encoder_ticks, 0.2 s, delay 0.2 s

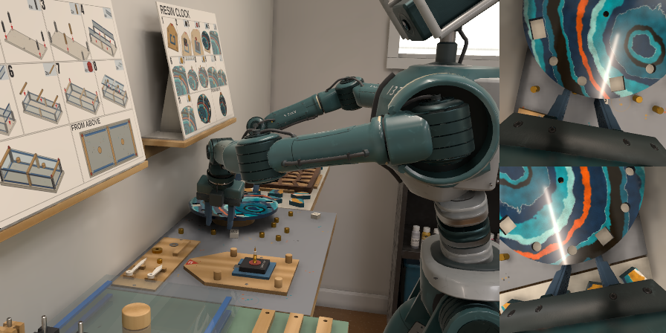R joints 91 58 -115 71 -63 60 -87, 525 -389 38, 10 29 -95, 100 -2 9, 45. L joints 76 -3 -92 59 -99 64 -26, 524 -123 38, 11 -29 -95, -99 -4 -10, 45. Torso joints 439. Base. Camera 149 1116 482, 23 -95 -22, -97 -24 2
3083,2711,737,2856,1334,2726,1057,45,2917,2013,1002,2718,924,2778,1749,45,439,0,0,2048

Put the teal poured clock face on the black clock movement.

3084,2705,737,2869,1329,2720,1075,45,2915,1992,1002,2695,925,2776,1746,45,439,0,0,2048
